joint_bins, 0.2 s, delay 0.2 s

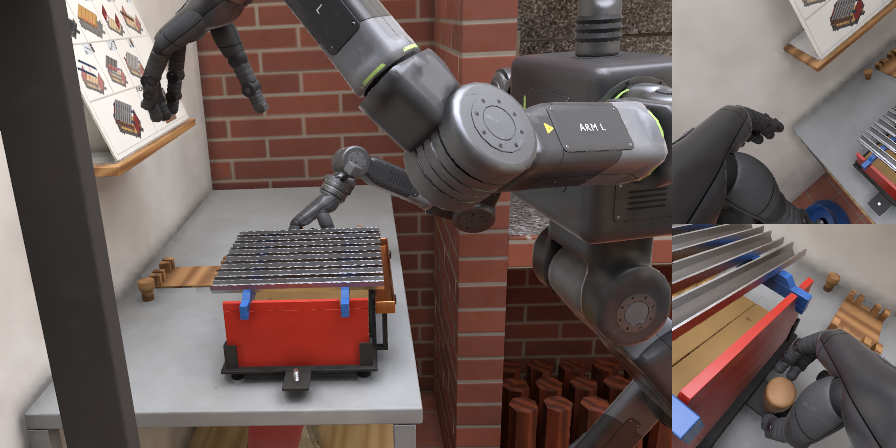R joints 1 34 13 115 53 -79 10, 411 -316 881, -2 34 -94, 100 5 -1, 46, tips 15 16 124, 24 77 125, 6 77 125, -10 40 66, -22 39 59. L joints 94 25 -39 69 72 -102 16, 560 154 1269, -11 -16 -98, -90 43 3, 96, tips 15 12 123, 21 -106 124, 4 -106 125, -13 -107 122, -28 -104 102. Torso joints 325. Base. Camera 520 922 1364, -12 -94 -31, -99 14 -5

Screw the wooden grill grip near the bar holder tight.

128 128 128 128 129 128 127 121 128 128 128 128 128 128 128 128 128 128 128 128 128 128 128 128 128 128 128 128 128 128 255 128 128 128 128 128 128 128 128 128 128 128 128 128 128 128 128 128 128 128
